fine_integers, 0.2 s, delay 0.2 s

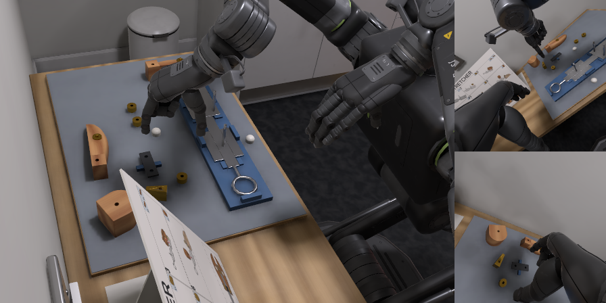R 571 -6 151, 0 0 -100, 96 -27 0, 55, tips 15 -2 124, 15 92 127, 6 44 74, -10 40 66, -21 39 60. L 310 107 209, 0 0 -100, -100 0 0, 96, tips 15 12 123, 21 -106 124, 4 -106 125, -13 -107 122, -28 -104 102. Camera 715 605 718, -27 -66 -70, -95 30 9
57108,-582,15105,25004,18989,-10,5461,1530,-195,12442,1531,9168,12687,602,4365,7439,-976,4020,6628,-2105,3942,5979,30996,10654,20853,22232,-22190,11,9600,1508,1200,12309,2108,-10567,12423,400,-10621,12530,-1252,-10690,12154,-2813,-10438,10221

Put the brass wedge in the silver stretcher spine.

60091,2040,8253,24998,18984,21,3837,1529,1051,12442,1537,8274,12516,604,4364,7430,-981,4046,6632,-2104,3944,6043,31005,10714,20847,22231,-22189,-7,9600,1508,1199,12309,2108,-10565,12424,400,-10619,12530,-1252,-10690,12154,-2812,-10437,10222
